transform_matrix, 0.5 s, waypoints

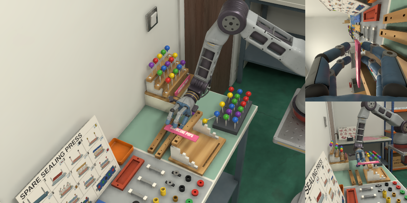R 743 351 130, 5 98 -21, -1 -21 -98, 23, tips 19 -19 146, 18 20 147, -18 19 147, -18 -20 147. Base. Camera 158 1352 1350, 41 -61 -68, -86 -51 -7
matrix: 0.999 -0.012 0.045 0.743 -0.047 -0.210 0.977 0.351 -0.002 -0.978 -0.210 0.130; gripper: 0.023; thumb: 0.019 -0.019 0.146; index: 0.018 0.020 0.147; middle: -0.018 0.019 0.147; ring: -0.018 -0.020 0.147
base: 0.000 0.000 0.000

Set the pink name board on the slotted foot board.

matrix: 0.999 -0.012 0.046 0.743 -0.048 -0.210 0.977 0.352 -0.001 -0.978 -0.210 0.130; gripper: 0.014; thumb: 0.019 -0.015 0.146; index: 0.018 0.015 0.147; middle: -0.018 0.012 0.147; ring: -0.018 -0.014 0.147
